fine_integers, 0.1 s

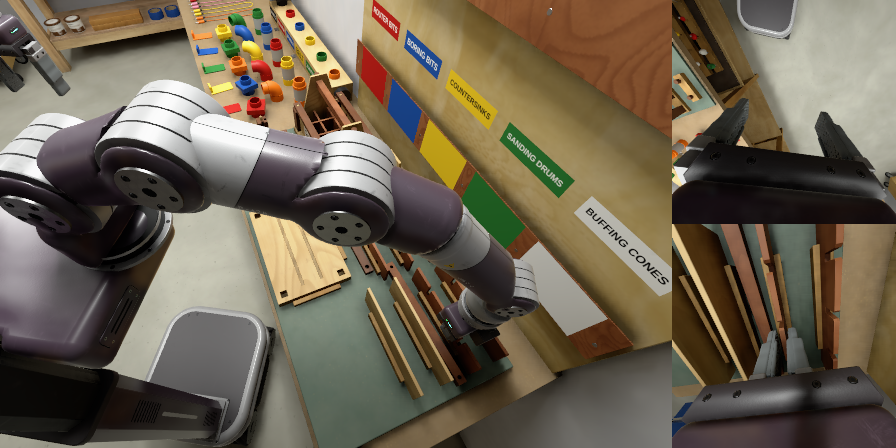R 61 -714 62, 3 2 -100, 50 -86 0, 14. L 375 173 301, 0 0 -100, 0 100 0, 94. Base. Camera -134 -513 679, 55 7 -83, 13 -99 0
6145,-71447,6246,-30253,-8152,-448,1415,37458,17279,30088,-1,-31410,-17,9400,0,0,0

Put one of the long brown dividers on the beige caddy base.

6162,-71459,6262,-30261,-8154,-440,0,37464,17248,30093,-3,-31413,-3,9400,7,-6,2
